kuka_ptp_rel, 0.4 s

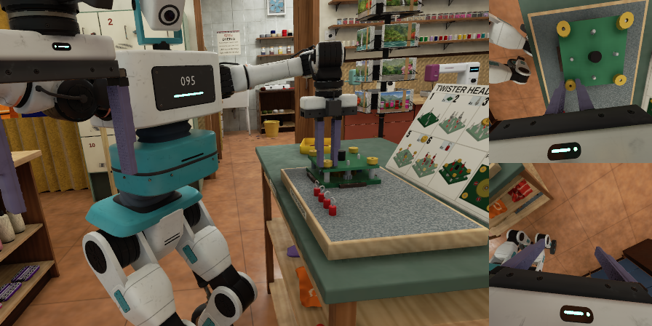R joints -3 110 25 116 -63 100 -147, 330 -386 219, 0 0 -100, 0 -100 0, 128. L joints 100 45 -93 109 -81 92 -165, 428 188 101, -1 0 -100, 75 66 0, 25. Torso joints 262. Base. Camera 707 -564 333, -56 78 -28, 82 57 -6

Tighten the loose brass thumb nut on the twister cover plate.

L: PTP_REL {A1 -0.01, A2 0.19, A3 0.05, A4 0.22, A5 -0.09, A6 -0.16, A7 0.17}
L: GRIP(42.4)
